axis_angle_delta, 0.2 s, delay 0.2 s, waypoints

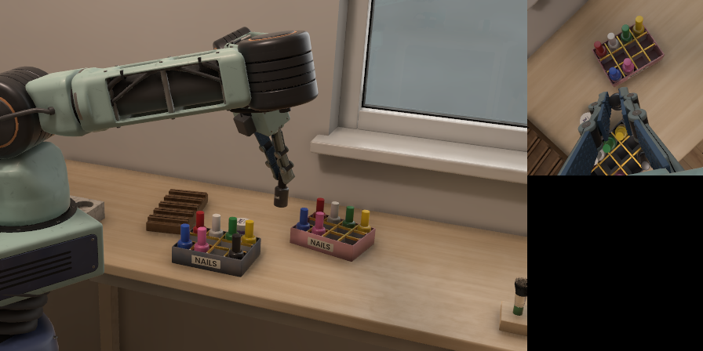R 575 40 178, 46 1 -89, 0 -100 -1, 15. Camera -329 -894 637, 64 69 -34, 75 -66 4

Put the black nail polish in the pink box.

position: 3.6 -3.7 -0.1; rotation: -0.14 -0.11 0.98 1.7; gripper: 0.0
